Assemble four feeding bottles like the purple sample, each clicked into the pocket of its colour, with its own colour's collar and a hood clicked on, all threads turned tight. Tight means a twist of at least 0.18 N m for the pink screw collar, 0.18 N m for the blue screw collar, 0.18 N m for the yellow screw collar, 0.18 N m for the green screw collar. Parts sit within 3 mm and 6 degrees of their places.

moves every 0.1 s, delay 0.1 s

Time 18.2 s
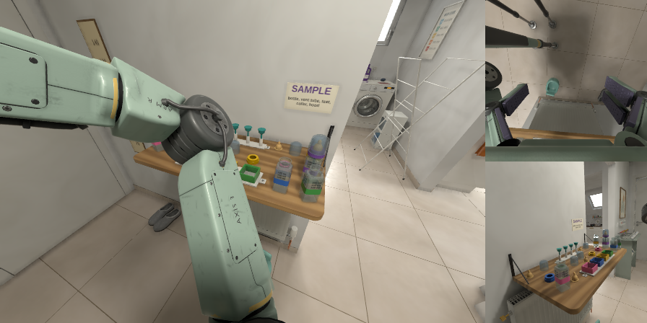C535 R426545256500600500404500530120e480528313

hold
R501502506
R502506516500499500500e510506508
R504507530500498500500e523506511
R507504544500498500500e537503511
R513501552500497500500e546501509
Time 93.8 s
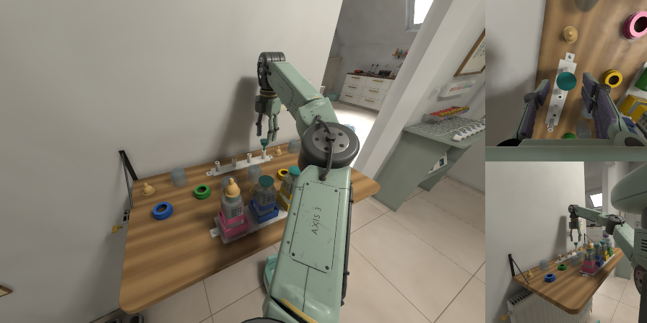C535 R522571399500600500564500423053e540541316

R500504500
R500503500
hold
hold
R500500500500500500480
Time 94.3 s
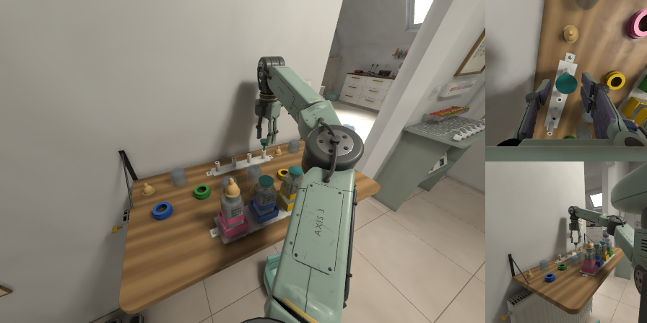C535 R522572399500600501564500423053e541542316

hold
hold
hold
hold
hold
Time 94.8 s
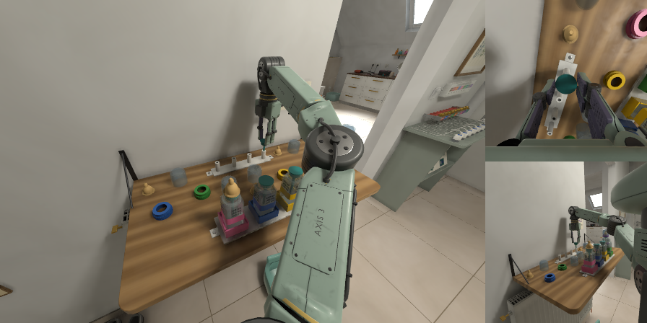C535 R522572399500600501564500423037e541542316

hold
hold
R500490500
R500478500
R500468500
R501466498
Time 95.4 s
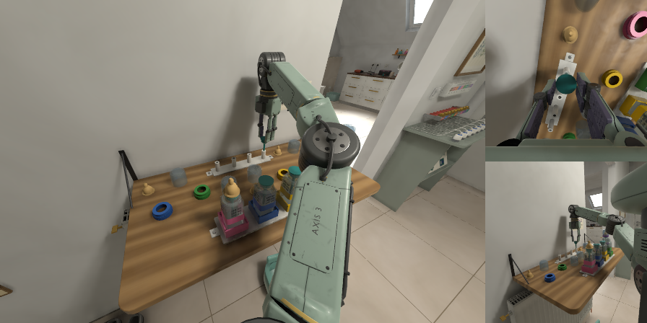C535 R523566399500600500564500423036e536539317

R506474490
R513483480
R522486468
R527487459
R530485453500500501500
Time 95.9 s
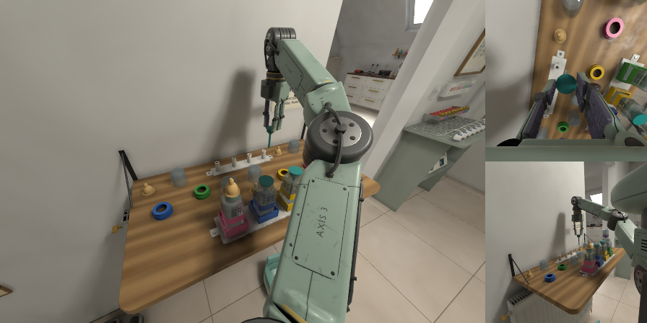C535 R529554389501600501564500423036e548532306

R531483451501500501500e544492456
R531483452503500502500
R531483452504500502500
R531480452506500502500
R529477455508500503500
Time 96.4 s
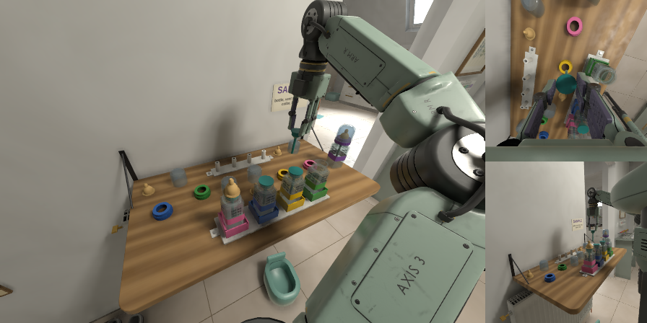C535 R546545362499600508564507423036e569529279

R526482461506500502500
R523490466503500501500
R516502477498500500500
R509511488494500499500
R503519500491499498500
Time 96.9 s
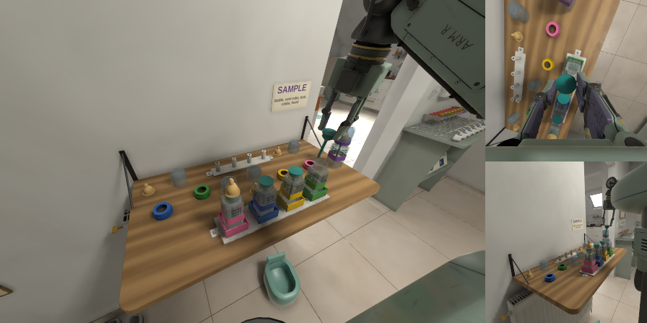C535 R558540345497599514563512424036e576530263

R499525507489499498500
R498529507492500498500
R499529504496501499500
R500526501
R500521500500500500500
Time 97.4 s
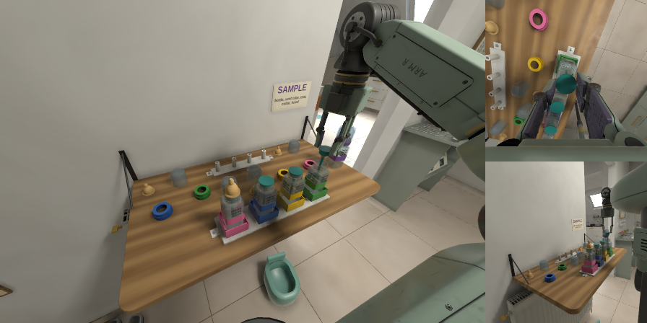C535 R557555347500600500564500423036e577534268

R500512500
hold
hold
R500504500
R500508499
